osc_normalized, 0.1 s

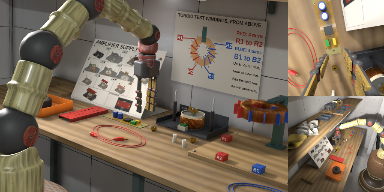R 716 110 80, 0 -1 -100, 98 -19 0, 42. Base. Camera -681 -995 585, 76 60 -25, 63 -77 6

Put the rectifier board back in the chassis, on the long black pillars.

[-0.011, 0.131, -0.041, 0.006, -0.010, 0.087, 0.36, 0.000, 0.000, 0.000]
